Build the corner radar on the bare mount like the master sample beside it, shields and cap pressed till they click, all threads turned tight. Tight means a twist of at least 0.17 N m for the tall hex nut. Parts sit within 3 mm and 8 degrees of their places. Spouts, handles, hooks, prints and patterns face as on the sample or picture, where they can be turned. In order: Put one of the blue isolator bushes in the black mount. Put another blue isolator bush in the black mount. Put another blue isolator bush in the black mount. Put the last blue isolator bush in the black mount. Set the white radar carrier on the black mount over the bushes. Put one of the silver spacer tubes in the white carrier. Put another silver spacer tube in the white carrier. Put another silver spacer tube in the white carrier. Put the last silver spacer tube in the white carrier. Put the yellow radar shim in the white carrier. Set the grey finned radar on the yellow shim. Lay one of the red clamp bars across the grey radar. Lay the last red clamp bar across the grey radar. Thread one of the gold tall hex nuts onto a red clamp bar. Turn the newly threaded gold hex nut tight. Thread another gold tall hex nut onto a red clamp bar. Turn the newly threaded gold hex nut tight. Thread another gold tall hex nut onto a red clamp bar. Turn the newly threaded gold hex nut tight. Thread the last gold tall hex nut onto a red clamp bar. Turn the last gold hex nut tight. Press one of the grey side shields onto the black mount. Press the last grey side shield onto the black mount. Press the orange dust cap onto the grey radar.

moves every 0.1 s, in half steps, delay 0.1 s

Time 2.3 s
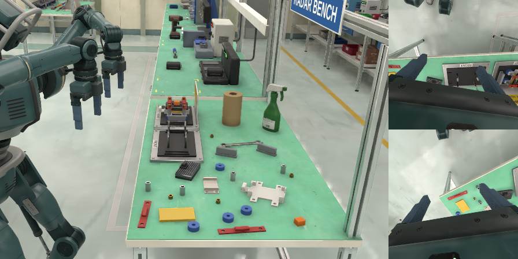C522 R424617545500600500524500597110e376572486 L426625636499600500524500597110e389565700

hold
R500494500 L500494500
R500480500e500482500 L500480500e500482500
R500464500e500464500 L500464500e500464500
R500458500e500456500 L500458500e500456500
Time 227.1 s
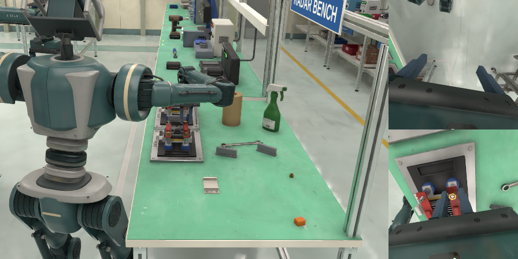C522 R495669672499600500595501532023e527611602 L357615660500600499403500523110e293555621

R498500501500380500500
R500500500500382500500
R499500498500380500500
R499500498500380500500
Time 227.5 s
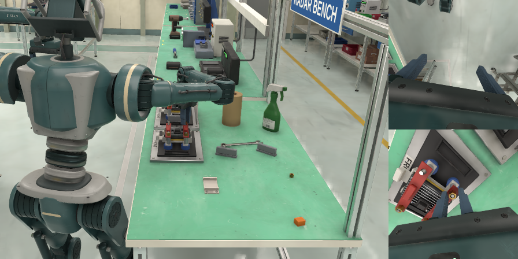C522 R495669671500600500536500593023e527609603 L357615660500600499403500523110e293555621

R500500500501380502500
R502500499501380502500
R502500499500382500500
R500500500500382500500
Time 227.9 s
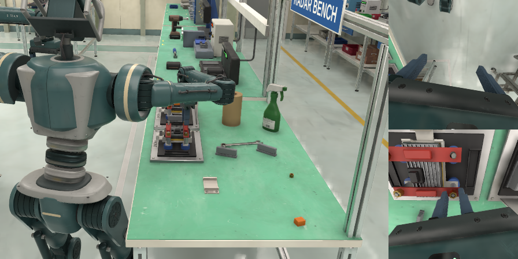C522 R495669671499600500452500588023e527609602 L357615660500600499403500523110e294555621

R500500500500380500500
R500500500500388500500e503490497
R500500500500430500500
R500500500500474500500
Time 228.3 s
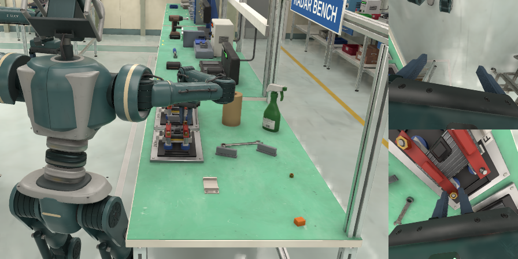C522 R495669671499600500406499533023e527608602 L357615660500600499403500523110e294555621

hold
R500500500500500500500
hold
R500500500500500500477
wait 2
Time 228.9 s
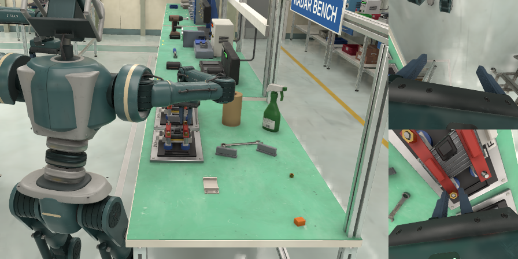C522 R495669671499600500405499531018e527608602 L357615660500600499403500523110e294555621

hold
R502500499500508500500
R502500499500548500500
R502500499500594500500
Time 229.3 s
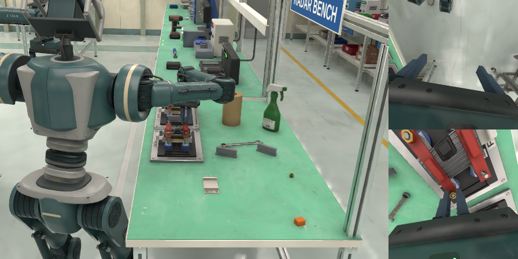C522 R495669671499600500407499537013e527608602 L357615660500600499403500523110e294555621

R500500500500616500500
R500500500500618500500
R500500500500618500500
R500500500500622500500
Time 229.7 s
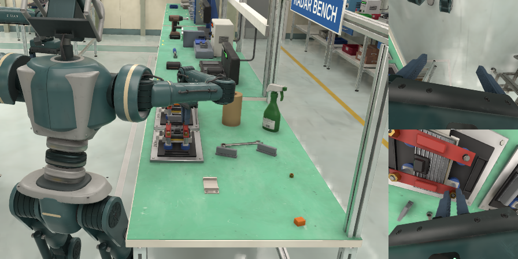C522 R495669671499600500463500593013e527609602 L357615660500600499403500523110e294555621

R500500500500622500500
R501500502498620501500e499496503
R501500502498618501500
R501500502500620500500
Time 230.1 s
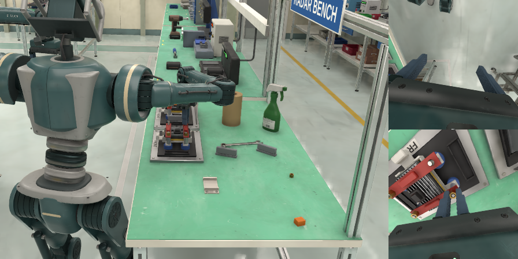C522 R495669671499600500548500588013e527609602 L357615660500600499403500523110e294555621

R501500502500620500500
R502500504500620500500
R502500504500622500500
R502500504500618500500
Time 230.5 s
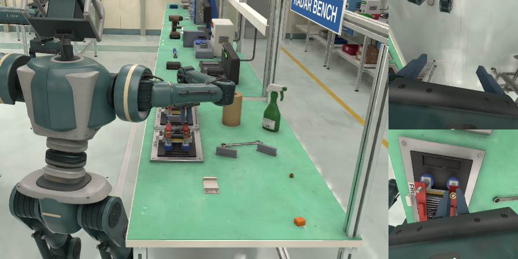C522 R495669671500600500598500519013e527611602 L357615660500600499403500523110e294555621

R502500504500620500500
R503500503500622500500
R503500503500622500500e500496500
R503500503500622500500
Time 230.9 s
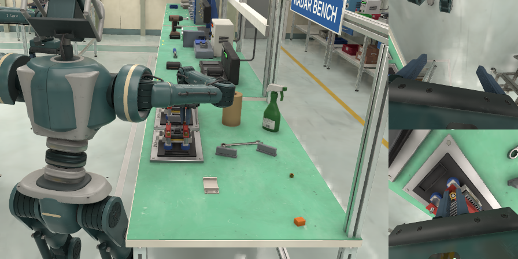C522 R494669671500600500578500437013e527611602 L357615660500600499403500523110e294555621

R503500503500622500500
R505500502500618500500
R505500502500618500500
R505500502500622500500
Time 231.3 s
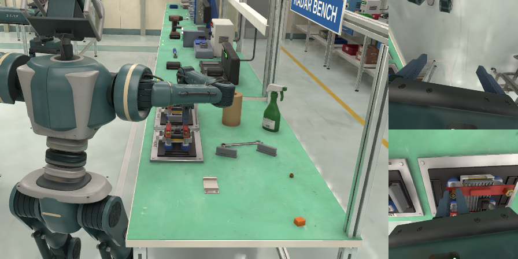C522 R494669671500600500502500400013e527612602 L357615660500600499403500523110e293555621

R504500500500620500500
R504500500500612500500
R504500500500574500500
hold
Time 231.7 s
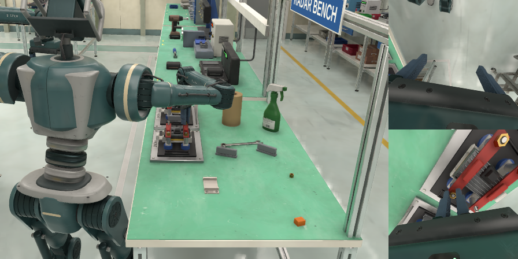C522 R494669671500600500428500430013e526614602 L357615660500600499403500523110e293555621

hold
hold
R504500500500500500510
hold
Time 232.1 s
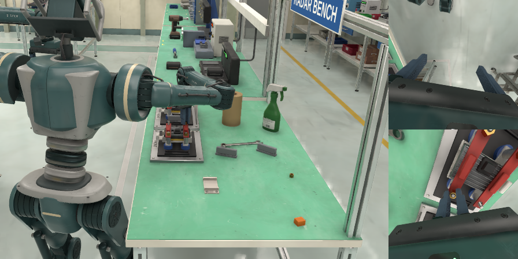C522 R495669671500600500424500435017e526614602 L357615660500600499403500523110e293555621

hold
hold
R498500501501474502500
R500500500500428500500
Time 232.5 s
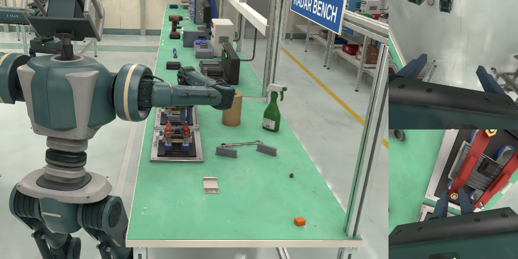C522 R495669671499600500429500430023e526614602 L357615660500600499403500523110e294555621

R500500500500394500500e501490502
R498500501500382500500
R500500500500378500500
R501500502500380500500
